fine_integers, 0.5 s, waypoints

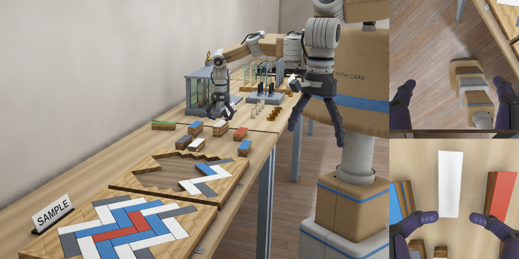R 16 -744 77, 1 1 -100, -54 84 1, 46, tips 0 -31 130, 0 31 131. L 441 167 330, 0 0 -100, 0 -100 0, 126, tips 0 75 146, 0 -74 147. Base. Camera 1218 794 638, -54 -79 -30, -82 57 -1
1639,-74357,7685,-8811,30054,162,4574,0,-3146,12987,0,3089,13094,44132,16678,33011,-31414,7,18,12610,0,7455,14602,0,-7403,14656,0,0,0

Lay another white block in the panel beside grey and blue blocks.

-950,-77188,6571,-7837,30371,16,4634,0,-3144,12978,0,3104,13090,44152,16650,33001,-31419,8,9,12610,0,7455,14602,0,-7403,14656,-12,-2,2
